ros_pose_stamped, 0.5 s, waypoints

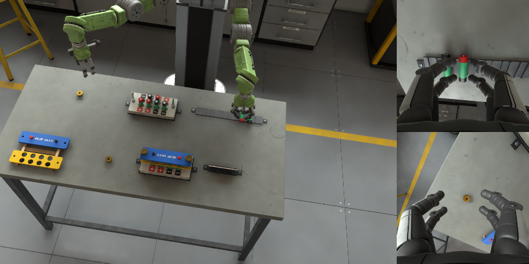R 487 -469 156, 0 0 -100, 79 61 0, 68, tips 18 -42 146, 18 42 147, -18 42 147, -18 -42 147. L 538 287 49, 0 8 -100, 0 -100 -8, 24, tips 18 20 146, 18 -20 147, -18 -19 146, -18 19 146. Base. Camera 1629 131 1548, -54 -2 -84, -14 99 6
right_pose: {position: {x: 0.4869, y: -0.4692, z: 0.1555}, orientation: {x: 0.440, y: 0.898, z: 0.001, w: 0.000}}
right_gripper: {position: 0.0680}
right_thumb: {thumb_x: 0.0184, thumb_y: -0.0422, thumb_z: 0.1465}
right_index: {index_x: 0.0184, index_y: 0.0417, index_z: 0.1465}
right_middle: {middle_x: -0.0184, middle_y: 0.0417, middle_z: 0.1465}
right_ring: {ring_x: -0.0184, ring_y: -0.0417, ring_z: 0.1466}
left_pose: {position: {x: 0.5376, y: 0.2869, z: 0.0485}, orientation: {x: -0.999, y: 0.002, z: 0.001, w: 0.042}}
left_gripper: {position: 0.0238}
left_thumb: {thumb_x: 0.0184, thumb_y: 0.0200, thumb_z: 0.1465}
left_index: {index_x: 0.0184, index_y: -0.0198, index_z: 0.1466}
left_middle: {middle_x: -0.0184, middle_y: -0.0194, middle_z: 0.1465}
left_ring: {ring_x: -0.0184, ring_y: 0.0194, ring_z: 0.1465}
base: {forward: 0.0000, left: 0.0000, turn_left: 0.000}

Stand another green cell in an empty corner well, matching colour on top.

right_pose: {position: {x: 0.4867, y: -0.4693, z: 0.1557}, orientation: {x: 0.440, y: 0.898, z: 0.001, w: 0.000}}
right_gripper: {position: 0.0678}
right_thumb: {thumb_x: 0.0184, thumb_y: -0.0420, thumb_z: 0.1457}
right_index: {index_x: 0.0184, index_y: 0.0420, index_z: 0.1466}
right_middle: {middle_x: -0.0184, middle_y: 0.0420, middle_z: 0.1466}
right_ring: {ring_x: -0.0184, ring_y: -0.0420, ring_z: 0.1466}
left_pose: {position: {x: 0.5369, y: 0.2883, z: 0.0221}, orientation: {x: -0.999, y: -0.005, z: -0.001, w: 0.045}}
left_gripper: {position: 0.0239}
left_index: {index_x: 0.0184, index_y: -0.0191, index_z: 0.1465}
left_middle: {middle_x: -0.0184, middle_y: -0.0189, middle_z: 0.1464}
left_ring: {ring_x: -0.0184, ring_y: 0.0195, ring_z: 0.1464}
base: {forward: 0.0001, left: 0.0001, turn_left: 0.000}
